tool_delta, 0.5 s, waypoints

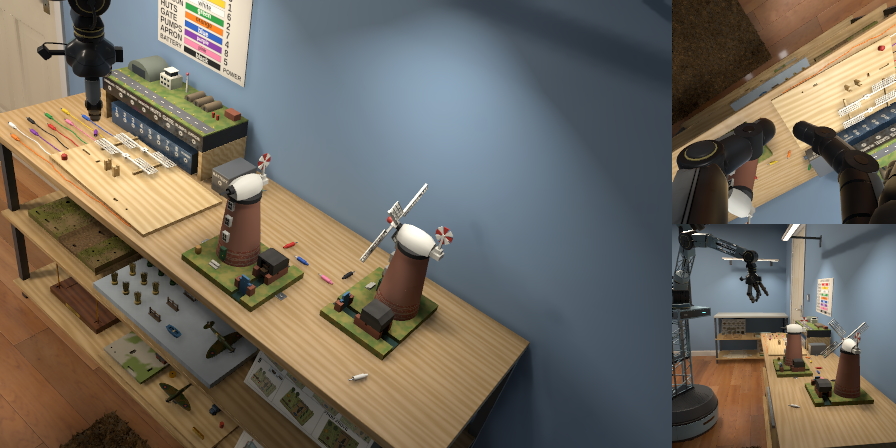R -431 707 1290, -3 99 13, -30 -14 94, 18, tips 0 -21 176, 30 124 157, 0 20 178, -30 125 157. Base. Camera 1106, 11 58 80, 98 -18 0

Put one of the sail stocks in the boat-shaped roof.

R500497500500500500500t500499500m500501500r500500500 B500500524
